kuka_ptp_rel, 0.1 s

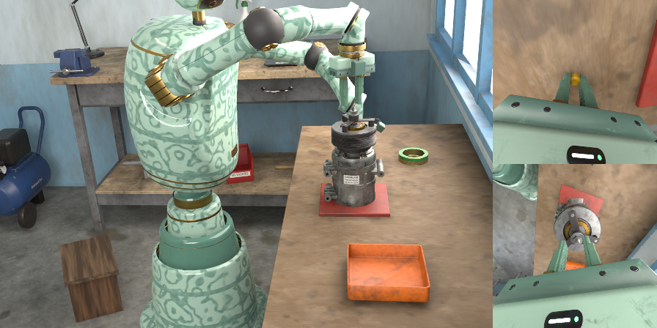R joints 129 17 -113 84 151 -99 143, 515 -79 297, -1 -1 -100, 81 59 -2, 30. L joints 82 30 -97 91 100 -89 72, 497 135 14, 1 0 -100, -31 -95 0, 18. Torso joints 293. Base. Camera 680 -1615 797, -27 88 -40, 96 26 -7

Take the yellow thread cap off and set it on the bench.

R: PTP_REL {A1 -1.12, A2 -0.06, A3 -0.16, A4 -0.39, A5 -1.18, A6 0.74, A7 -0.55}
L: PTP_REL {A1 0.01, A2 -0.06, A3 0.01, A4 -0.09, A5 0.04, A6 -0.03, A7 -0.02}
L: GRIP(8.2)
